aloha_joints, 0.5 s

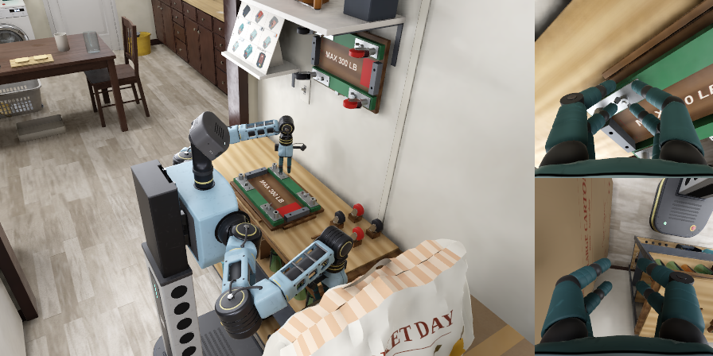R joints 82 126 -63 133 -72 101 90, 232 -450 162, 1 0 -100, -16 99 0, 33, tips 19 -25 131, 19 25 131, -19 25 131, -19 -25 131. L joints 81 46 -71 77 -100 100 -96, 557 295 85, 1 0 -100, -57 -82 0, 19, tips 18 17 131, 19 -18 131, -19 -17 131, -19 17 130. Torso joints 592. Base. Camera -330 -1045 1129, 42 71 -57, 86 -51 1
[1.407, 0.805, -1.236, 1.344, -1.737, 1.746, -1.676, 0.17, 0.018, 0.017, 0.131, 0.019, -0.018, 0.131, -0.019, -0.017, 0.131, -0.019, 0.017, 0.130, 1.427, 2.204, -1.096, 2.318, -1.261, 1.763, 1.579, 0.30, 0.019, -0.025, 0.131, 0.019, 0.025, 0.131, -0.019, 0.025, 0.131, -0.019, -0.025, 0.131, 0.592, 0.000, 0.000, 0.000]

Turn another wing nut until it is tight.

[1.433, 0.700, -1.208, 1.376, -1.740, 1.815, -0.882, 0.17, 0.019, 0.017, 0.131, 0.019, -0.018, 0.131, -0.019, -0.017, 0.131, -0.019, 0.017, 0.131, 1.427, 2.204, -1.096, 2.318, -1.261, 1.763, 1.579, 0.30, 0.019, -0.025, 0.131, 0.019, 0.025, 0.131, -0.019, 0.025, 0.131, -0.019, -0.025, 0.131, 0.592, 0.000, 0.000, 0.001]
